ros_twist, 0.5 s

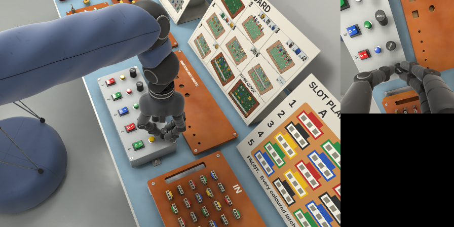R 594 -691 76, 0 1 -100, 88 -48 -1, 9, tips 0 -16 176, 15 16 177, -15 14 177. Base. Camera 393 -1055 779, 30 48 -83, 85 -52 1

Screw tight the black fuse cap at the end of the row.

twist: {linear: {x: 0.001, y: 0.000, z: 0.003}, angular: {x: 0.00, y: 0.01, z: -0.15}}
gripper: {position: 0.018}
thumb: {thumb_x: 0.000, thumb_y: -0.031, thumb_z: 0.008}
index: {index_x: 0.000, index_y: 0.022, index_z: 0.006}
middle: {middle_x: 0.000, middle_y: 0.019, middle_z: 0.004}
cmd_vel: {linear: {x: 0.000, y: 0.000}, angular: {z: 0.000}}
